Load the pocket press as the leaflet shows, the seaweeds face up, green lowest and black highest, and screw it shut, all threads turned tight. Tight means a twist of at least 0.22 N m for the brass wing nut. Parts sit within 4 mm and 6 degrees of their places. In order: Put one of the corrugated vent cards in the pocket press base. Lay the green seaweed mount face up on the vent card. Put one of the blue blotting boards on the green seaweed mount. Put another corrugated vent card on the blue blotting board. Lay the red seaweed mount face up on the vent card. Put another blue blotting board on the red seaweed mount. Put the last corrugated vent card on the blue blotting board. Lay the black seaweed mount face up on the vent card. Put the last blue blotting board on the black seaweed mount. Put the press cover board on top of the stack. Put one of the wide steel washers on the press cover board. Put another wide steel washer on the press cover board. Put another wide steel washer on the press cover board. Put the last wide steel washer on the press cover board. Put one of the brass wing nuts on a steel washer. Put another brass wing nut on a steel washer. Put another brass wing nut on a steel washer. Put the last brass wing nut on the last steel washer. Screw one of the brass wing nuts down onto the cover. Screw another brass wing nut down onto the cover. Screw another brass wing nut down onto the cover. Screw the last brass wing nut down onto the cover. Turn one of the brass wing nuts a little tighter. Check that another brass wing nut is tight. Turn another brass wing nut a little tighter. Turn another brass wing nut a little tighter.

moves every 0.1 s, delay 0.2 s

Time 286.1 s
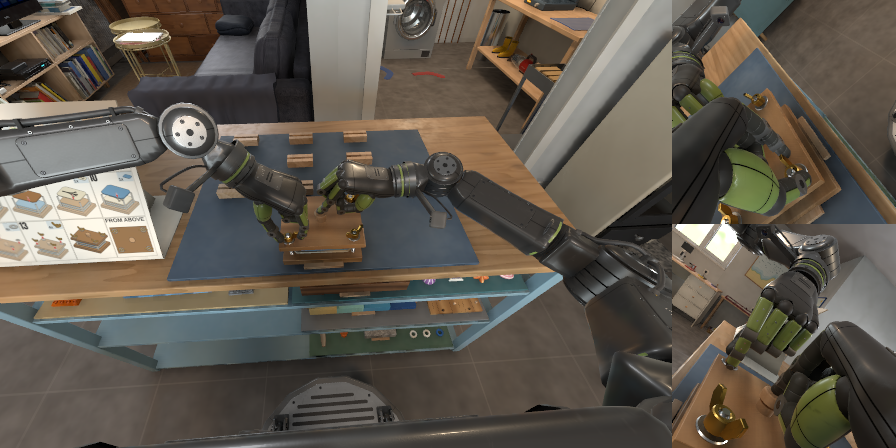C551 R495593336428570495431428496000t521544580i517551625m506544575r490540566l478539560e602587295 L479595325502600500400502508008t525467624i514432626m507456568r490460560l479460554e391541290 E496551

Lt492494498m500500497
L498498504501503500500t493493498i502514496m500499498r499499499
L498498505501512500500t493492498i502515496l500499499
L498498505501520500500t494491497i503516495m500499499r500499499
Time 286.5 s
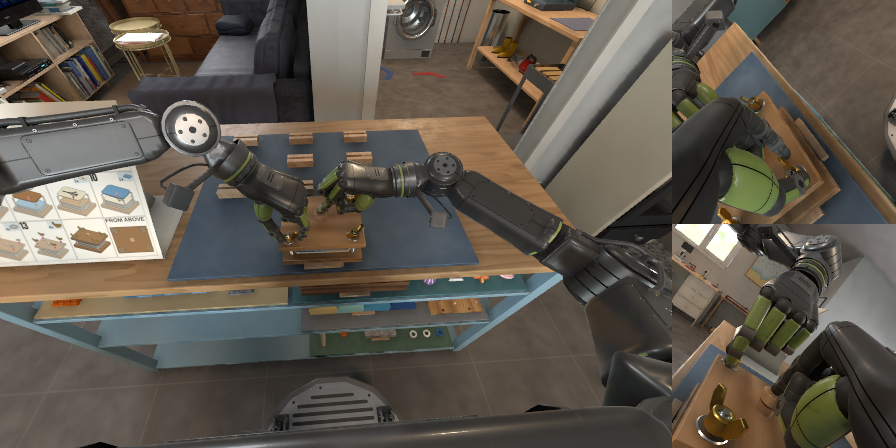C551 R495593336428570496431428496000t521544580i517551625m506544575r490540566l478539560e602587295 L479595324501600500401501510007t524466623i515433626m507456564r490459557l478459552e392541291 E496551

L499498506501523500500t493492497r500499499e516504514
L500499506501524501500t492498500i501504499e517501514
L500500506501524501500t491504502i499499501m500500501r500499500l500500501e519502515
L500500505501524500500
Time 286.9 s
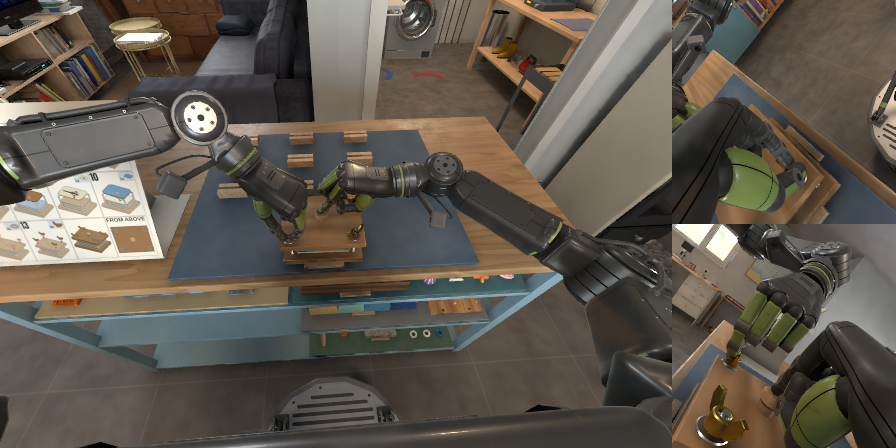C551 R495593336428570496430428496000t521544580i517551625m506544575r490540566l478539560e602587295 L479594324502600500407502538000t525457620i517446622m507455562r490458556l478458551e397543296 E496551

L499501505501524500500t489507502i499497501
L500501506501524501500t489509503i499496502m500500502r500500501l501501501
R500509500 L500501505500524501500t489511503i499496501m500501503r500501502l501501502
L499501504500524501500t491512504i499497501m500501504r500501503l501501502e521500512
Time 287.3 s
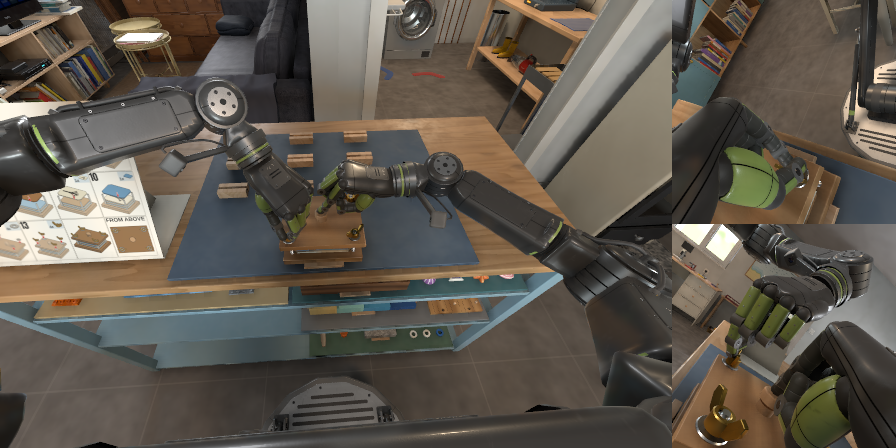C551 R495593336428570496430428496000t521544580i517551625m506544575r490540566l478539560e602587295 L479594324502600500423502564000t526455620i516445623m507455563r490457557l478458552e402545300 E496551

L499501505501524500500t489517505i499495501m499501509r500502508l501502507e521498511
L499501505501524501500t487521506e521498510
L499501505501518501500t485526506
Lt484529506m500500502r500500502
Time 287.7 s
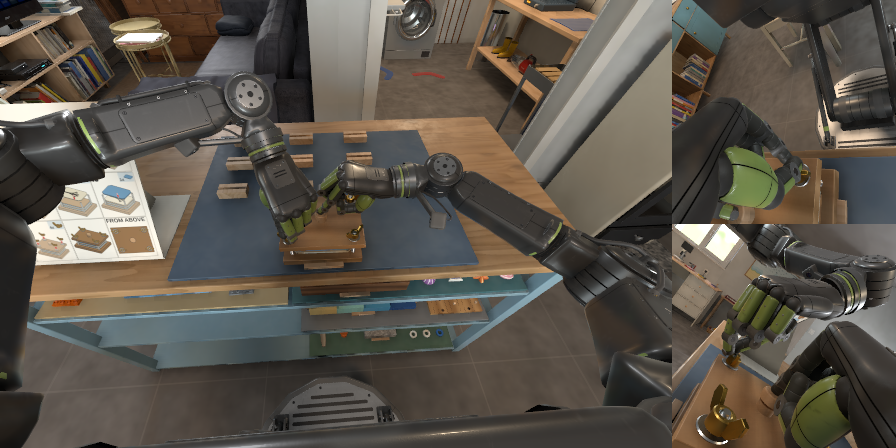C551 R495594336428570496431428496000t521544580i517551625m506544575r490540566l478539560e602587295 L479594324502600498449502586000t524452619i516439625m507457568r490459561l479460555e410545305 E496551

Lt482533506
L500500502500499500500t480536506
Lt479539505
Lt479539503
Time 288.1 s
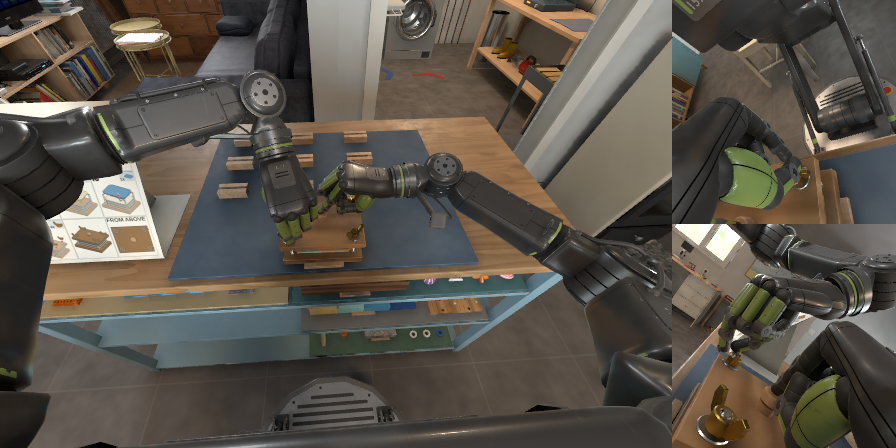C551 R495594336428570496430428496000t521544580i517551625m506544575r490540566l478539560e602587295 L479594324502600498463503593000t523453619i515437626m506457574r490460566l479461560e414546307 E496551

Lt479538502
Lt478538501
L501504512502504501500t477538501
L502506518503512501500
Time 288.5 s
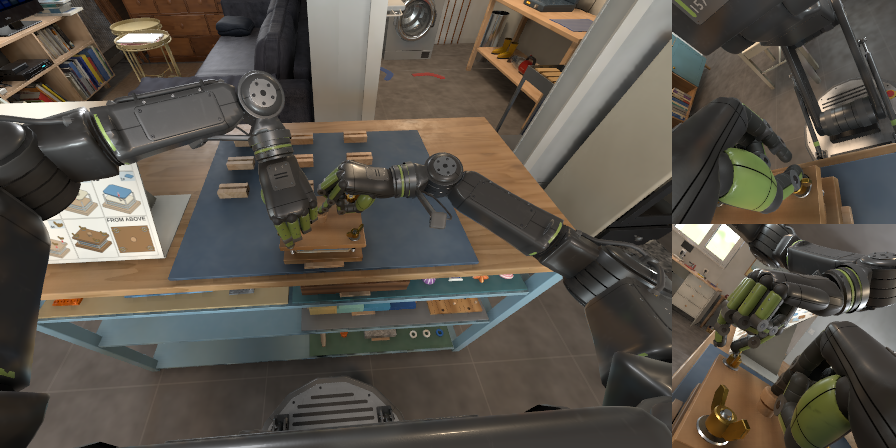C551 R495594337428570496430428496000t521544580i517551625m506544575r490540566l478539560e602587295 L479594322502600497462504593000t520460622i515437626m506457574r490460566l479461560e413546306 E496551

L503507520503518501500t476538501
L503506518503522500500e524499509
Ri501495498 L504505515503522500500t473545503e523497508
R500510501 L504504513503519500500t472547504e519495506
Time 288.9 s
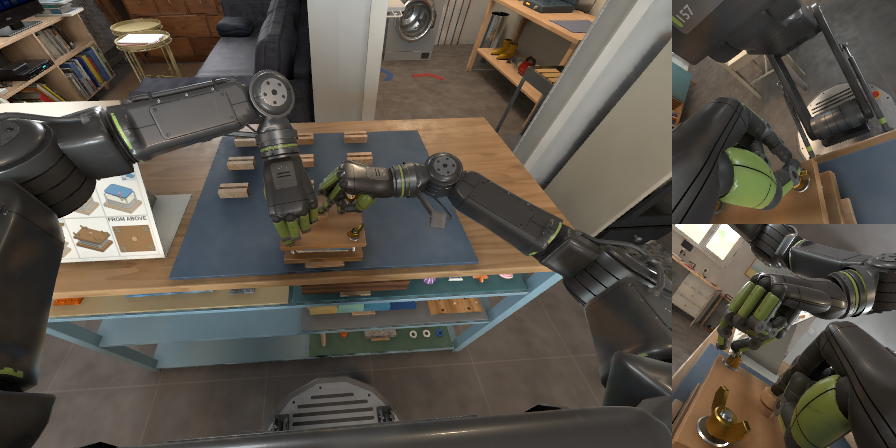C551 R495594337429570496430428496000t521544580i517550625m506544575r490540566l478539560e602587296 L479594324501600497476503597000t522453619i515437626m506457574r490460566l479461560e418546309 E496551

R500510501 L504504512502514500500t474547503e515493504
Lt487533503
Lt513488501i501504499
Lt519477502i501506499
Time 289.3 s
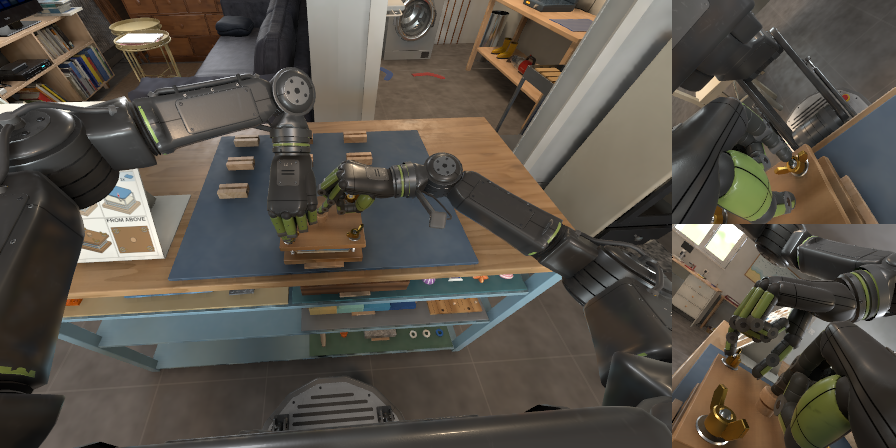C551 R495594336428569495431428496000t521544580i517551625m506544575r490540566l478539560e601587295 L479595326501600499502501600027t498487624i515434626m506457574r490460566l479461560e424544310 E496551

R499508500i501493497 Lt515480501i501507499
L497499501501491501500t507493500i500504499
Ri501493497 L497498501501471502500t503499499i501503498
L497497501500455501500i501503498e466499488
